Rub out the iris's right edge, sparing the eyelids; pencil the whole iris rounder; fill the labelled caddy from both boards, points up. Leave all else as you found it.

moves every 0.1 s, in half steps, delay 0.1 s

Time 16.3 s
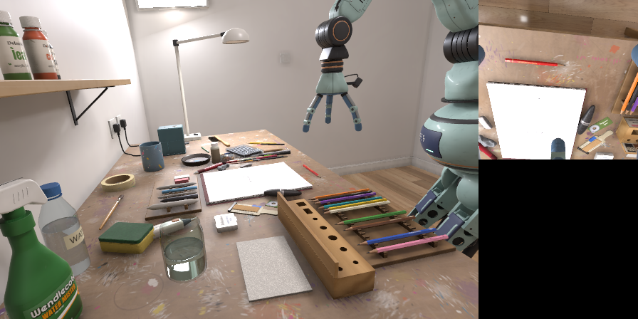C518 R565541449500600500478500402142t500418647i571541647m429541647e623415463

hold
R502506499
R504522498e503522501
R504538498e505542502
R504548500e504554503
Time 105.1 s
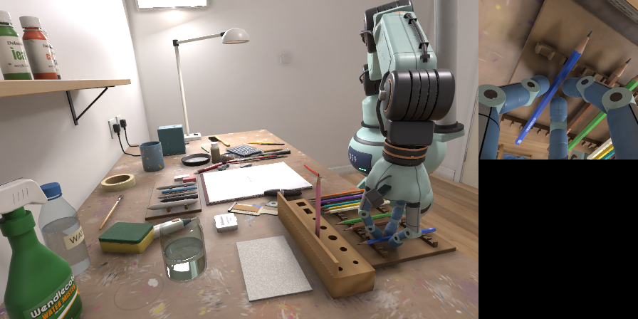C518 R563575357498599510481489598014t500481647i511507647m488507646e590480427

hold
R500502500
hold
R500504500
R500504500
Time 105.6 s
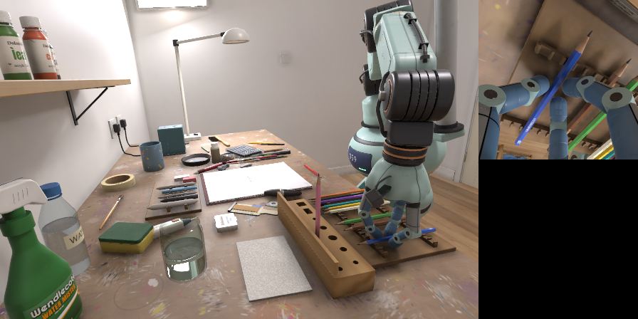C518 R563575357498599510481490598014t500481647i511507647m488507646e590480427

R500504500
R500504500
R500504500
R500500500t500499499
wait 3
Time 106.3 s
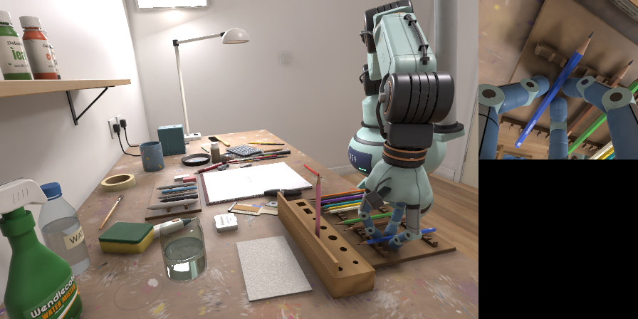C518 R563576357498599510481490598015t500481646i511507647m488507646e590481426

Rt500500501
hold
hold
R500498500t500501500
R500496500
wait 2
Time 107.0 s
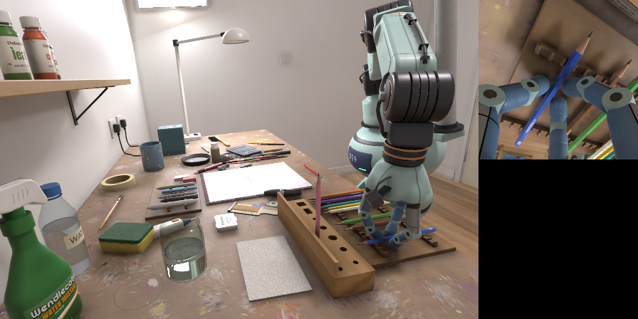C518 R563575357498599510481490598014t500481647i511507647m488507646e590480427

hold
Rt500506500i495497499m504497500
Rt500507499
Rt500508499i495497499m505497499
Rt500508498i495497498m506497498
Ri495496498m506496497
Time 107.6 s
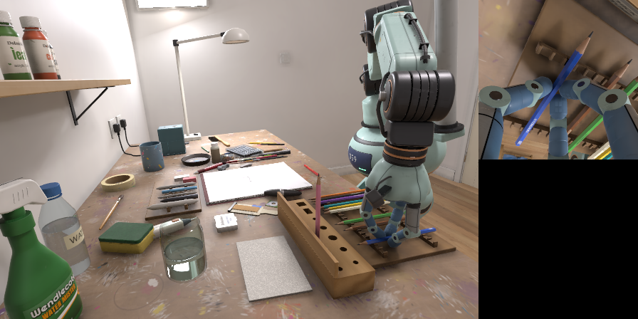C518 R563575357498599510481490598007t500485647i508505646m491505647e591480427

Rt500509498i495495498m506495497
Ri495494497m506494496
Rt500509497i494493496m506493496
Ri494492495m506492495
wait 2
R498488501
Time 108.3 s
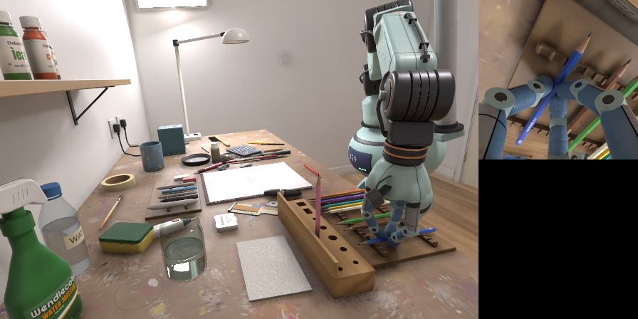C518 R563575357498599510481490598004t500485649i506504646m494504646e590480427

R496472502496498497500
R489454506478494493500
R480446513460492489500m501501500
R475452520443494494500
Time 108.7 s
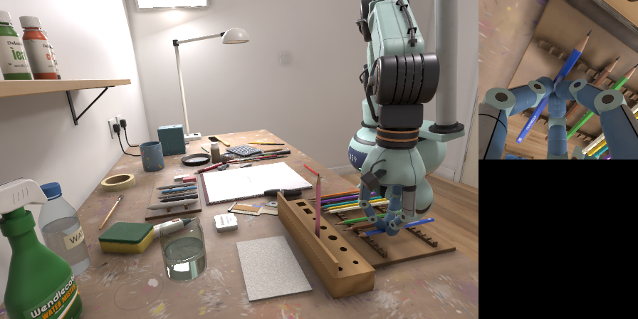C518 R561568357501600499478501597002t500486649i506502646m494502646e589473431

R471462522432496504500
R471468522439502517500t500507497
R474472519449506523500
R475476518457508534500
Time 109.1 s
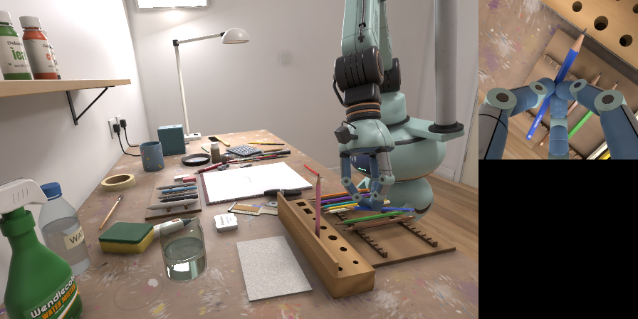C518 R555559361495589455474542587002t500488648i506503646m493505646e586451449

R470474520463514549500t500506498
R473472521471516561500
R470474520482520573500
R468478521495524580500
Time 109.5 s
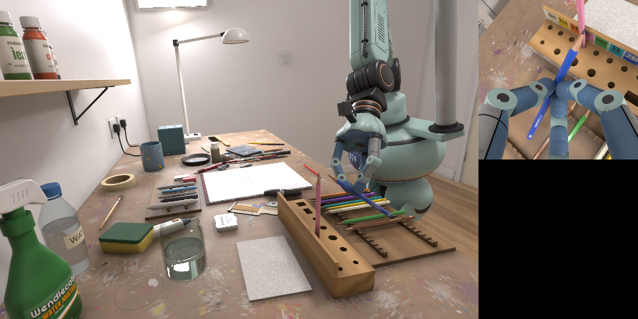C518 R548553364459566437463551578002t500488649i506503646m493505647e590444456

R470478520505528581500
R474478516512532578500
R477480512517538575500
R478486505517540570500
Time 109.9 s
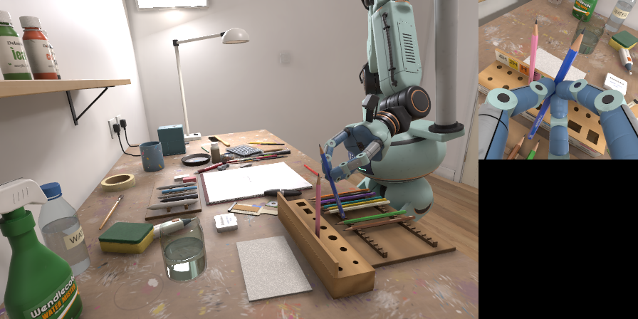C518 R540547369418533453459523588002t500488649i506503646m493505647e595450445

R473496501514540560500
R470506498510532544500
R469514494506518524500
R477514492
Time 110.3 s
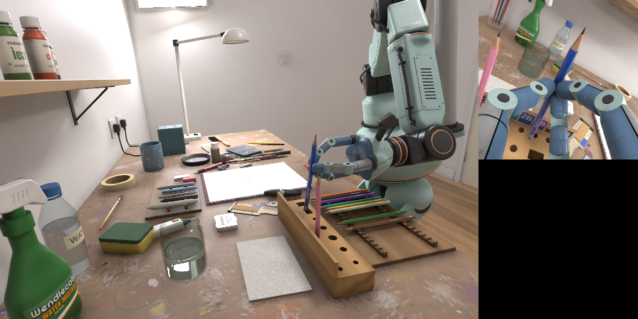C518 R533545371402501479479500598002t500488649i506503646m493505647e597468430

R491508496
R497502499498500501500
hold
hold
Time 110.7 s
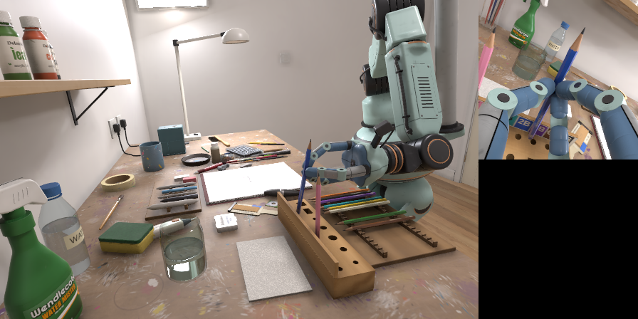C518 R531546371402499480480500598002t500488649i506503646m493505647e595473428

R499502498498500496500
R494502497493500490500
R491502496488500486500
R489502497487502484500
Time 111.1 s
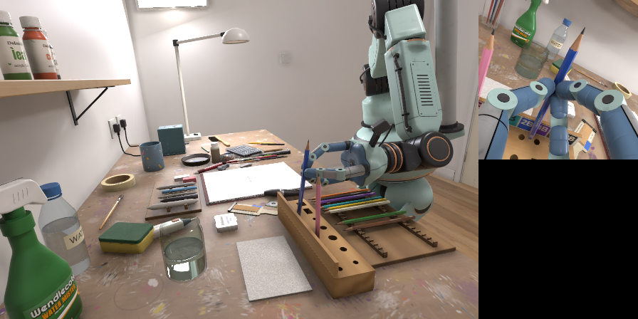C518 R530547370402503480480505598002t500488649i506503646m493505647e595472428

R490502498487502484500
R493502499492500489500
R495504498
R497506499
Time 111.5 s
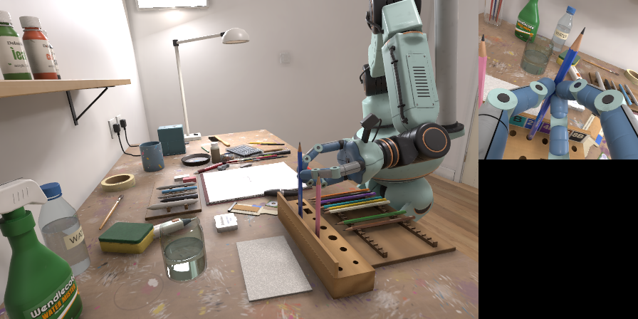C518 R528548370403511480482514597002t500488649i506503646m493505647e595469430

R497506499
R498506501
R500506500
R500508500
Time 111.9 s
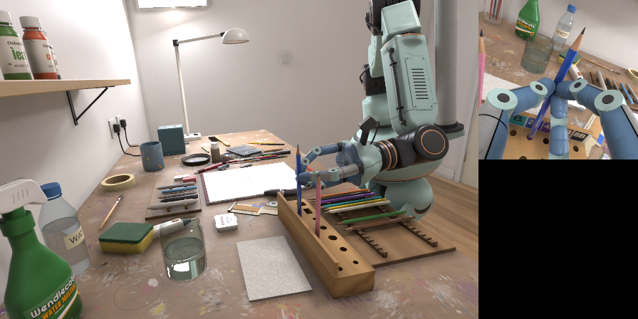C518 R527549370403511480482514597002t500488649i506503646m493505647e594470430

R500510500
R500510500
R500508500
R500508500
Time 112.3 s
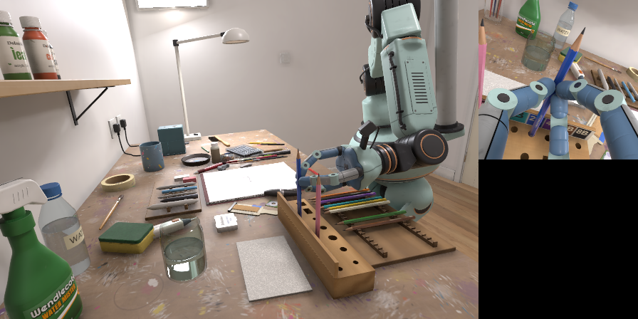C518 R527551370403511480482513597002t500488649i506503646m493505647e594472429

R500510500
R500510500
R500510500
R500510500
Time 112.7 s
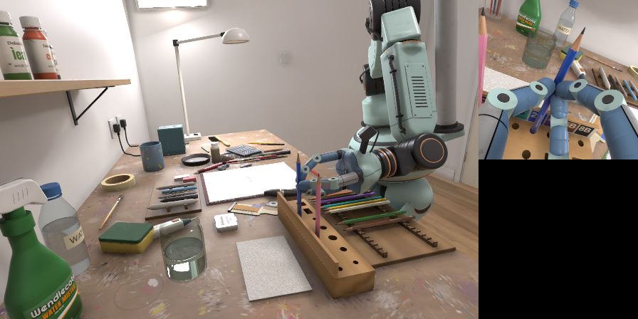C518 R527553370403511480482514597002t500488649i506503646m493505647e594473428

R500510500
R500510500
R500510500
R500508500
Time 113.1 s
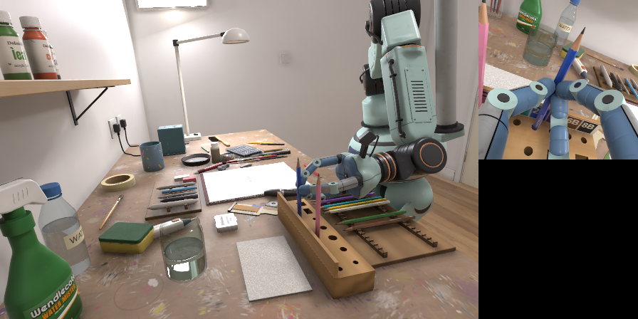C518 R527555370403511480482514597002t500488649i506503646m493505647e594475428

hold
hold
Rt500498499i503501500m496502500
Rt500495499i504502500
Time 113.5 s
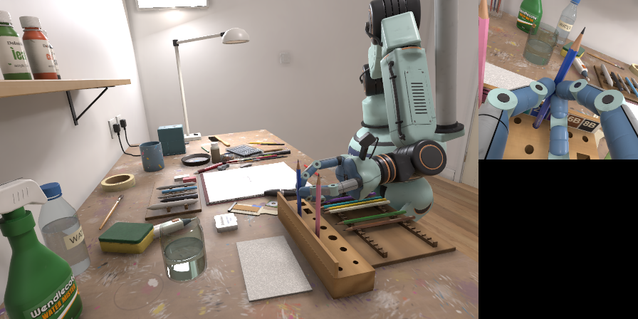C518 R527556370403511480482514597002t500488649i506503646m493505647e593476427

Rt500495499i504502500m496501500
Rt500495499i504502500
Rt500494499i503502500
Rt500497500i502502501
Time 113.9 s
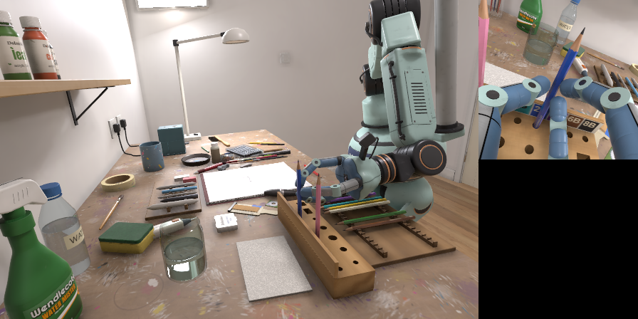C518 R527556370403511480482514597013t500481647i510505646m489506647e593476427

Rt500499500
Rt500502500
hold
hold
R513498502
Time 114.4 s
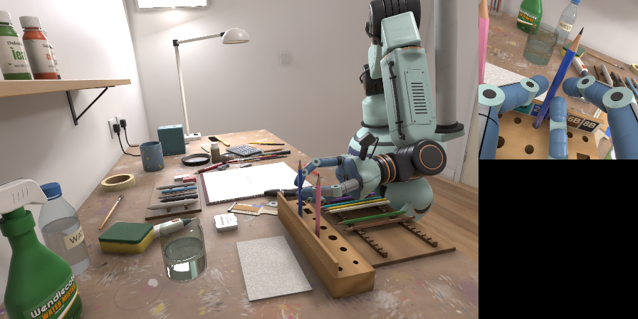C518 R527556370403511480482514597015t500481647i512507647m488506647e593476427

R525496505
R543496509497494495500
R553496510494488485500
R540498508491480471500
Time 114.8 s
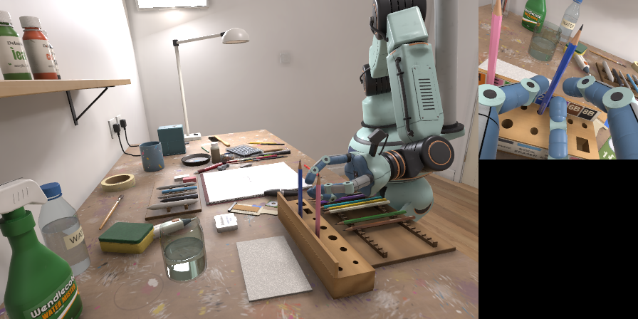C518 R535555371404514477479515597015t500481647i512507647m488506647e596473428

R526502502488472456500
R518506500486468444500
R520508499484468436500
R521508498486470431500
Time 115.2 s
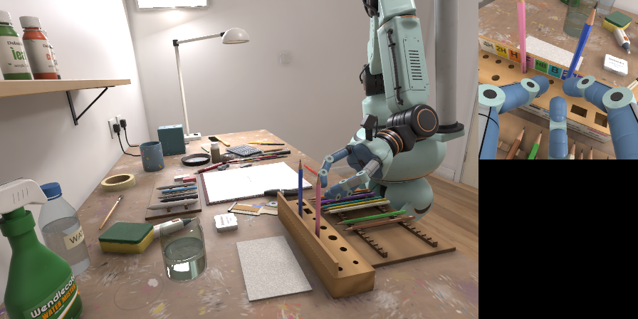C518 R541557371420541455468534588015t500481647i512507647m488506647e595458438

R523508497490472426500
R522508495501478434500
R523508492506480440500
R523510492516480444500
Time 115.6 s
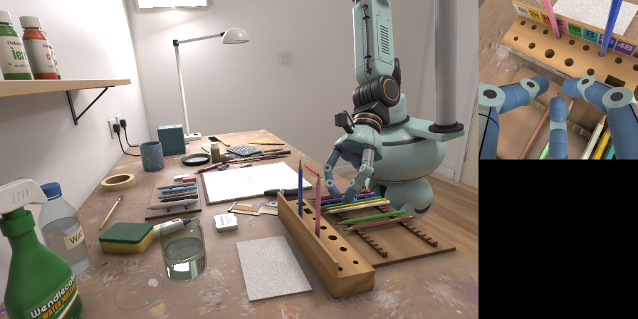C518 R548560369458570442475553581015t500481647i512507647m488506647e590446453

R523512497529480444500
R526510493542482451500
R526512489555484464500
R523518492566490479500
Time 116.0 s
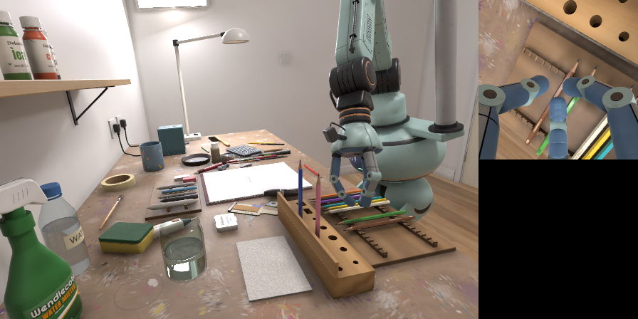C518 R555563369495591459482539590015t500481647i512507647m488506647e586448454

R524518494570494492500
R520512494560498502500
R513508495540502508500
R508504498522502507500
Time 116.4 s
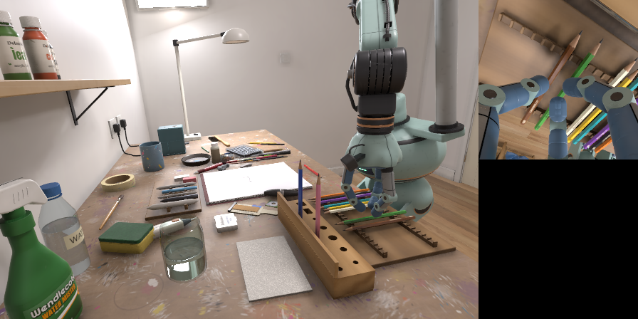C518 R560567369501600504480497598015t500481647i512507647m488506647e587462439

hold
R500500500503500501500
hold
hold
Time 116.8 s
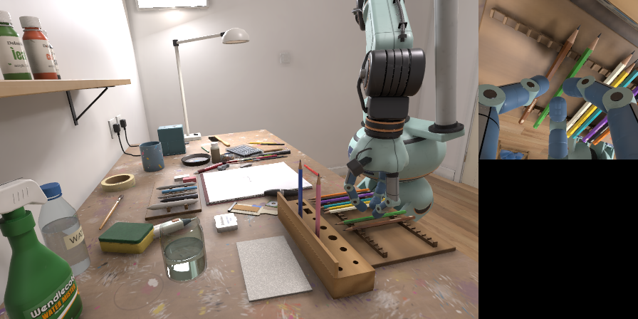C518 R560567369498599510481490598015t500481647i512507647m488506647e589466435

Ri498499500m502499500
hold
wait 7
R500510500
R502522499
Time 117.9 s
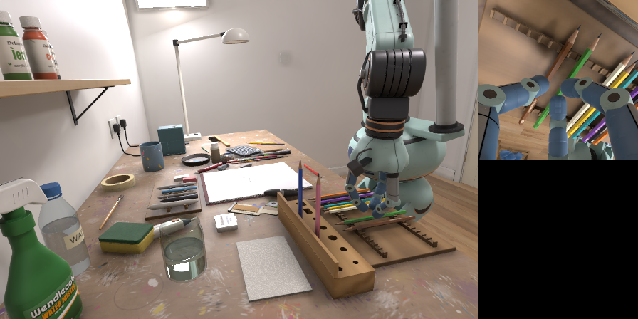C518 R560567369498599510481490598012t500481647i510506647m490505647e589466435

R500532500
R499534498
R500526500
R500518500
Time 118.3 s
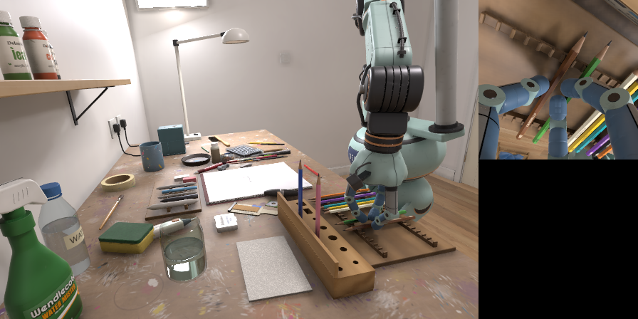C518 R560574369499599511481489598012t500481647i510506647m490505647e588469433

R500508500
hold
hold
Rt500505501i495497499m504498499
Rt500507499
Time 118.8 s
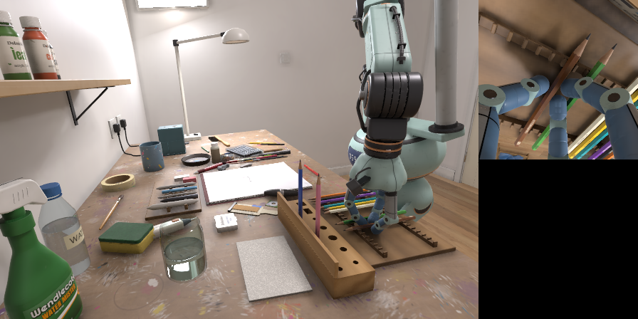C518 R560575369498599510481489598011t500481647i510506647m490505647e588470433

Rt500509498m504498499
Rt500510497i496497498m505497498
Rt500509497i494495496m506495497
Ri493493495m506494497
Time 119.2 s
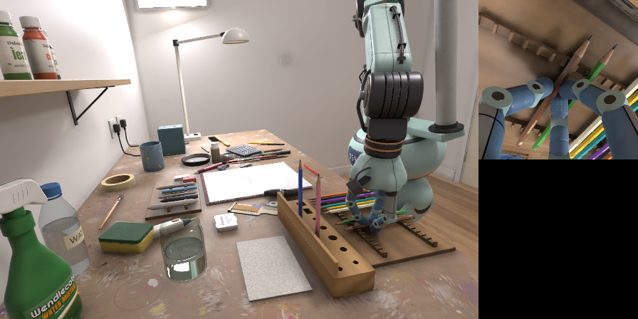C518 R560575369498599510481490598005t500486648i507505647m493505647e588470433

Ri493492495m506492496
Ri494492495m506491495
Ri494491495m505491495
hold
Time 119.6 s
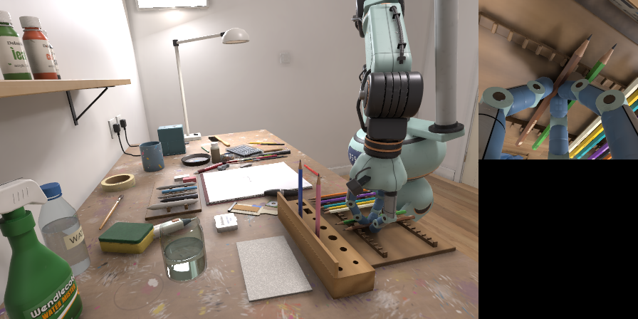C518 R560575369498599510481490598004t500486648i507504646m494504646e588470433

hold
R499488498
R499472498497498499500
R493456504482498496500
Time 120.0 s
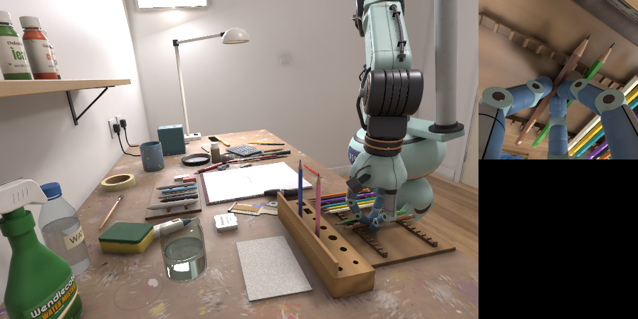C518 R560573369498599510481490598004t500485648i507503646m493503646e588470433

R484448513465498494500
R476454519449498498500
R474464519438500503500
R472470520440504514500
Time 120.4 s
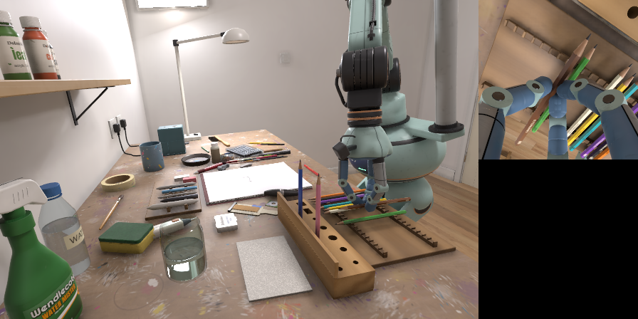C518 R557564370500598480479520596004t500485648i507503646m493503646e586455445

R475472520449508523500
R473474521456510537500
R469474523462514552500
R470472520469516562500
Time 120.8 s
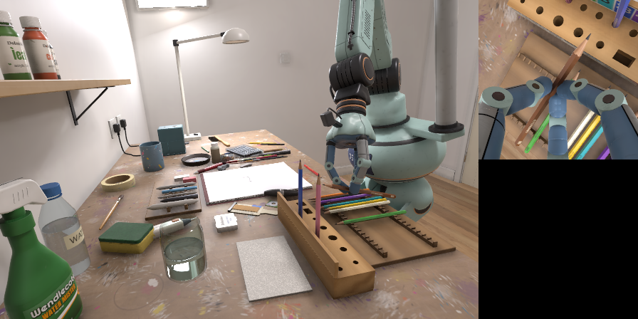C518 R550557374478581446475549584004t500485648i507503646m494503646e587443459

R467472522483518570500
R467476522497522579500
R469478519507526582500
R472478515514530581500
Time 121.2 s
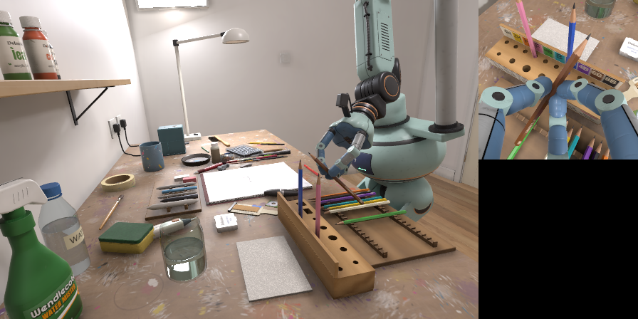C518 R541550379433551445462540583004t500485648i507503646m493503646e592442457

R474480511518534576500
R474486507522536570500
R471494502519536560500
R470506498511528542500
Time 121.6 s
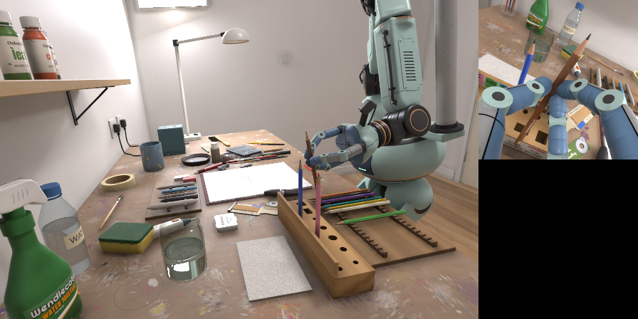C518 R534545383405513471471507596004t500485648i507503646m493503646e594456440

R469516494504514520500
R478514493
hold
hold
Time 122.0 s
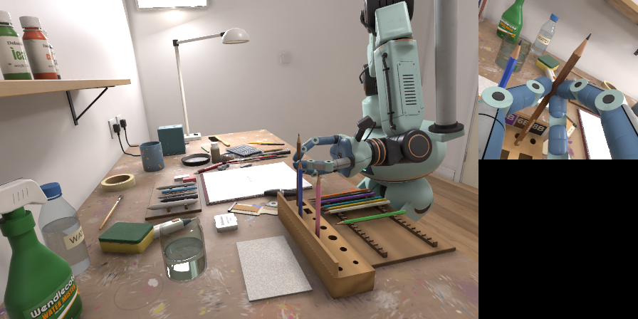C518 R528546382402500480480500598004t500485648i507503646m493503646e592468432

hold
R499502498
hold
hold
hold
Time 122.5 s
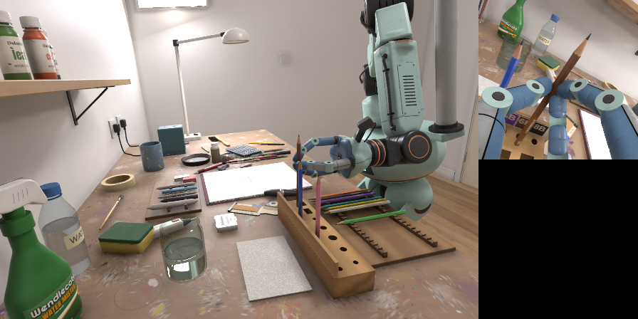C518 R528547382402500480480500598004t500485648i507503646m493503646e592469432

R499500498
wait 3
R498502501
R493502499
R488502499
R488502499
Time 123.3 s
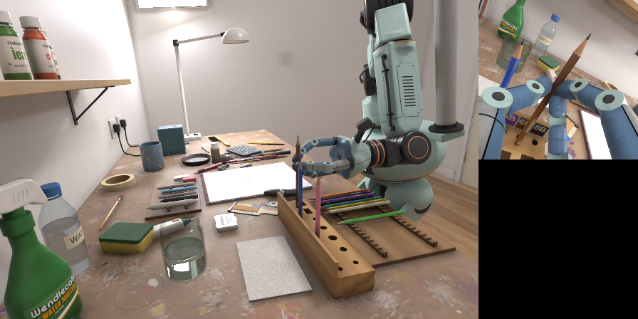C518 R527547382402500480480500598004t500485648i507503646m493503646e591469432

R488502499
R490502498
R492504498502498499500
R495504498
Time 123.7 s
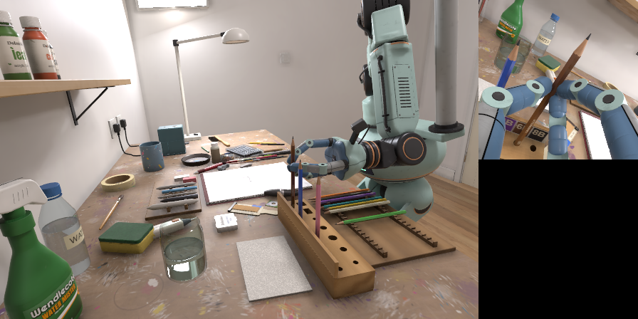C518 R525547382402500480480500598004t500485648i507503646m493503646e590470432

R496504502
R498506501
R498506501
R500506500
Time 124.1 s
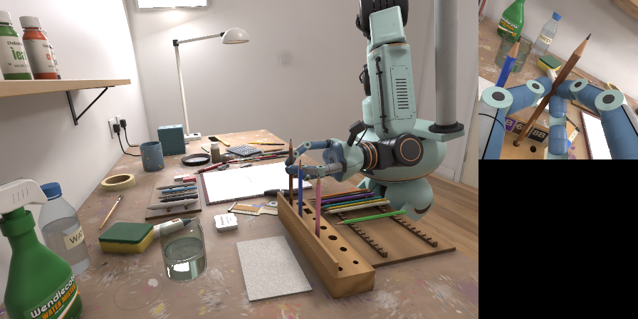C518 R524549382402501479479500598004t500485648i507503646m493503646e589470432

R500508500
R500510500
R500510500
R500510500
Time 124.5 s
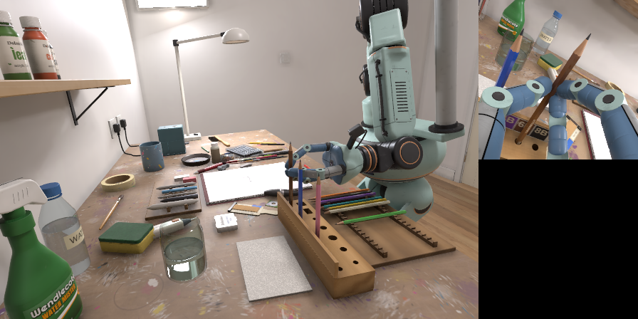C518 R524550382402500479479500598004t500485648i507503646m493503646e589472431

R500510500
R500510500
R500510500
R500510500
